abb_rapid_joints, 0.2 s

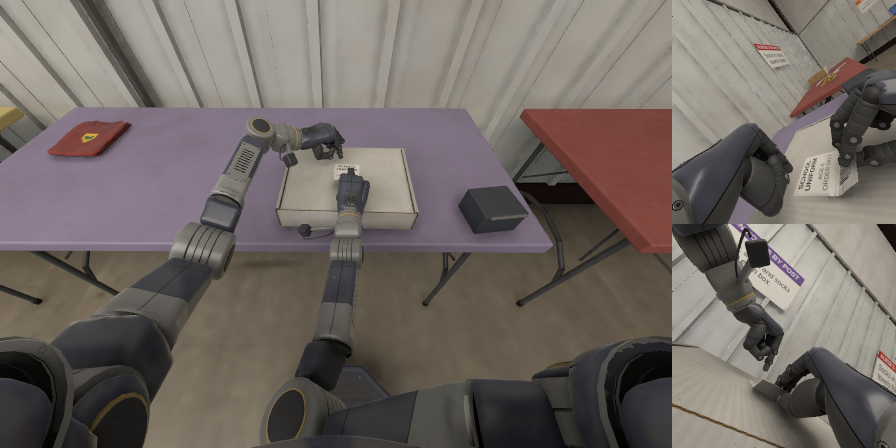R joints 97 -54 -79 84 116 -20 -166, 617 -28 95, 87 -4 -50, 49 -11 86, 0, tips 15 42 124, 24 52 126, 6 54 125, -10 43 56, -22 42 51. L joints 5 64 -25 36 85 -61 -70, 706 -9 118, 23 -50 -84, -35 76 -55, 0, tips 21 -44 80, 17 -48 125, 6 -44 74, -10 -40 66, -22 -39 60. Torso joints 451. Base. Camera 109 1 559, 61 0 -79, 0 -100 0
T_ROB_R: MoveAbsJ [96.5,-54.3,-78.6,84.5,115.8,-19.8,-166.1], vmax, fine, tool0;
T_ROB_R: g_MoveTo 0.0;
T_ROB_R: Set_thumb [15.0,41.6,124.2];
T_ROB_R: Set_index [23.6,52.0,125.8];
T_ROB_R: Set_middle [6.4,53.6,124.7];
T_ROB_R: Set_ring [-9.9,43.1,55.9];
T_ROB_R: Set_little [-22.0,42.0,50.7];
T_ROB_L: MoveAbsJ [5.1,63.8,-25.0,35.8,85.5,-61.0,-70.0], vmax, fine, tool0;
T_ROB_L: g_MoveTo 0.0;
T_ROB_L: Set_thumb [20.9,-44.4,80.0];
T_ROB_L: Set_index [17.2,-47.9,124.5];
T_ROB_L: Set_middle [6.2,-43.6,74.0];
T_ROB_L: Set_ring [-10.1,-40.0,66.2];
T_ROB_L: Set_little [-22.3,-38.9,59.6];
Set_torso [450.5];
Set_base [0.0,0.0,0.0];

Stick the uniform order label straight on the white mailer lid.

T_ROB_R: MoveAbsJ [96.6,-54.1,-78.5,84.4,115.9,-20.0,-166.0], vmax, fine, tool0;
T_ROB_R: Set_thumb [16.1,52.6,120.2];
T_ROB_R: Set_index [22.2,45.3,123.3];
T_ROB_R: Set_middle [5.9,48.9,122.5];
T_ROB_R: Set_ring [-10.2,42.4,56.1];
T_ROB_R: Set_little [-21.7,42.1,50.8];
T_ROB_L: MoveAbsJ [3.5,62.7,-24.8,35.4,85.3,-59.2,-70.8], vmax, fine, tool0;
T_ROB_L: Set_thumb [20.8,-44.3,79.9];
T_ROB_L: Set_index [17.0,-48.4,124.6];
T_ROB_L: Set_middle [5.9,-43.2,73.8];
T_ROB_L: Set_ring [-10.3,-40.1,65.7];
T_ROB_L: Set_little [-22.5,-39.0,59.2];
Set_base [0.1,-0.1,0.0];
